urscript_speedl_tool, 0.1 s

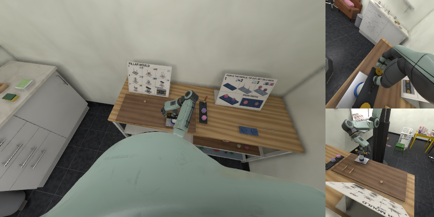R 51 830 448, -4 100 1, -99 -4 12, 33, tips 19 30 148, 31 82 149, 9 82 150, -13 49 79. Camera 979, 0 86 52, 100 0 0

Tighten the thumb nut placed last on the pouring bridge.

speedl(in_tool([-0.003, -0.001, -0.004, 0.00, 0.06, -0.61]), a=5)
rq_move(181)
set_thumb([0.000, 0.000, 0.000])
set_index([0.000, 0.000, 0.000])
set_middle([0.000, 0.000, 0.000])
set_ring([0.000, 0.000, 0.000])
